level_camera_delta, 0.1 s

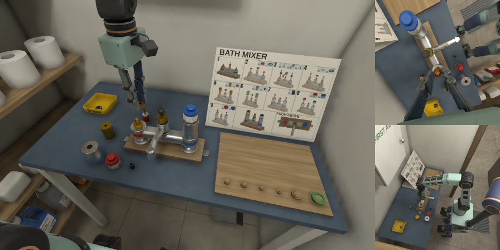R -138 317 411, 1 100 -1, -36 -1 -93, 25. Base. Camera 528, 1 71 70, 100 -2 0

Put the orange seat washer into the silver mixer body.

R479538512501487501475 B500500500
